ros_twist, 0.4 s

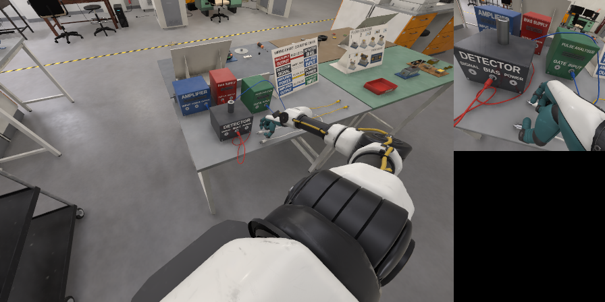R 407 -570 919, 14 38 -92, 92 -38 -2, 19, tips 17 23 106, 17 71 107, 7 43 74, -10 40 66, -21 39 60. Base. Head -38 52. Camera 50 -53 1536, 48 -38 -79, -62 -79 0

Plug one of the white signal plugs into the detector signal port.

twist: {linear: {x: -0.042, y: 0.006, z: -0.065}, angular: {x: 0.03, y: -0.07, z: 0.26}}
gripper: {position: 0.019}
thumb: {thumb_x: 0.000, thumb_y: 0.000, thumb_z: 0.000}
index: {index_x: 0.000, index_y: 0.000, index_z: 0.000}
middle: {middle_x: 0.000, middle_y: 0.000, middle_z: 0.000}
ring: {ring_x: 0.000, ring_y: 0.000, ring_z: 0.000}
little: {little_x: 0.000, little_y: 0.000, little_z: 0.000}
cmd_vel: {linear: {x: 0.000, y: 0.000}, angular: {z: 0.000}}
head: {pan: 0.00, tilt: 0.00}
